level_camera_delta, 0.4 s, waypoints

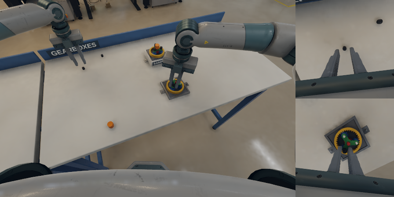R 127 508 404, 0 100 0, 94 0 -33, 19. L -373 511 563, 0 100 0, 94 0 35, 32. Base. Camera 563, 0 84 54, 100 0 0

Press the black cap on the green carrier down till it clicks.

R499485501500499500500 L500500500500500500500 B500500500
